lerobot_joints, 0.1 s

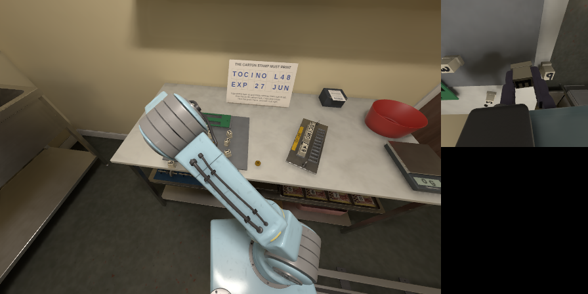R joints -60 45 -35 92 15 61 88, 497 345 880, 0 0 -100, -100 1 0, 25. Torso joints 469. Base. Camera 16 182 1451, 63 -2 -78, -4 -100 0
{"j1.pos": -60.3, "j2.pos": 45.2, "j3.pos": -35.0, "j4.pos": 92.4, "j5.pos": 14.6, "j6.pos": 61.0, "j7.pos": 88.2, "grip.pos": 34, "t1.pos": 468.6, "forward.pos": 0.0, "left.pos": 0.0, "turn_left.pos": 0.0}

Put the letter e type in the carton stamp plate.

{"j1.pos": -56.7, "j2.pos": 41.0, "j3.pos": -35.1, "j4.pos": 96.7, "j5.pos": 12.9, "j6.pos": 60.0, "j7.pos": 80.9, "grip.pos": 0, "t1.pos": 468.4, "forward.pos": -0.1, "left.pos": -0.1, "turn_left.pos": 0.0}
